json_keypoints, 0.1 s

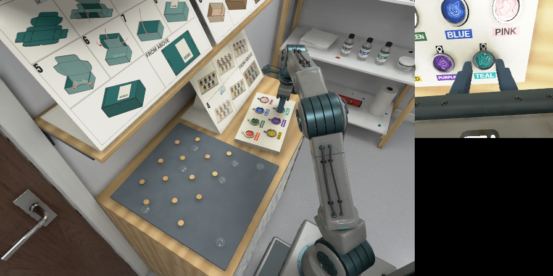R 426 -433 47, 1 0 -100, 21 -98 0, 37. Base. Camera 219 368 763, 38 -53 -76, -83 -56 -4
{"arm": {"points": [425.0, -432.8, 167.2, 419.7, -404.8, 47.2, 431.4, -460.2, 47.1]}, "base": [0.0, 0.0, 0.000]}

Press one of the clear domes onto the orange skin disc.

{"arm": {"points": [421.2, -414.0, 176.8, 416.1, -385.9, 56.9, 427.7, -441.3, 56.8]}}
